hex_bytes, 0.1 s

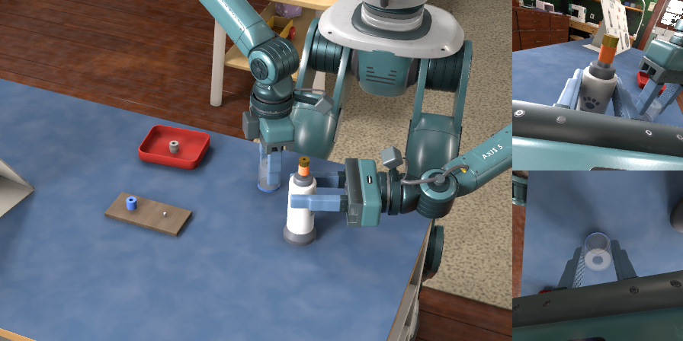R 37 879 1132, 0 100 -1, 24 -1 -97, 37. L 77 822 1007, -100 0 2, 2 0 100, 40. Camera 913, 1 61 79, 100 -2 0

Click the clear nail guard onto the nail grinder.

80381C70D800800800FED800800800800800800FDD
